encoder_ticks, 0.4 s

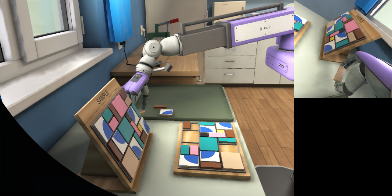R joints -18 82 164 26 -54 -47, 713 294 843, 0 0 -100, 59 81 0, 47, tips 15 17 122, 24 79 123, 7 79 123, -8 29 65, -17 30 56. Torso joints 630. Base. Camera 591 1180 1205, 9 -94 -33, -100 -8 -4
1847,2985,164,2348,1434,1518,47,15,17,122,24,79,123,7,79,123,-8,29,65,-17,30,56,630,0,0,2048

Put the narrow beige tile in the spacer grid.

1813,2980,95,2419,1349,1349,32,16,27,120,23,76,123,6,74,122,-8,28,64,-16,31,58,630,0,0,2048
